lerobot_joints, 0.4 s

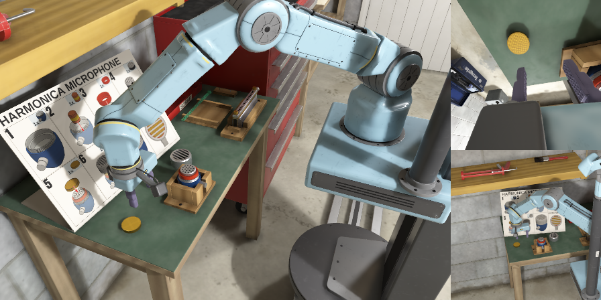R joints -48 60 -6 70 -9 59 26, 509 455 82, -1 -1 -100, -1 -100 1, 55. Torso joints 512. Base. Camera 90 904 667, 32 -72 -61, -92 -40 -1
{"j1.pos": -48.5, "j2.pos": 60.0, "j3.pos": -5.9, "j4.pos": 70.4, "j5.pos": -9.3, "j6.pos": 59.2, "j7.pos": 25.9, "grip.pos": 76, "t1.pos": 512.4, "forward.pos": 0.0, "left.pos": 0.0, "turn_left.pos": 0.0}

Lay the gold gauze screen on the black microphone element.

{"j1.pos": -49.0, "j2.pos": 69.1, "j3.pos": -6.1, "j4.pos": 56.4, "j5.pos": -10.6, "j6.pos": 64.7, "j7.pos": 25.7, "grip.pos": 76, "t1.pos": 512.5, "forward.pos": 0.0, "left.pos": -0.2, "turn_left.pos": 0.0}
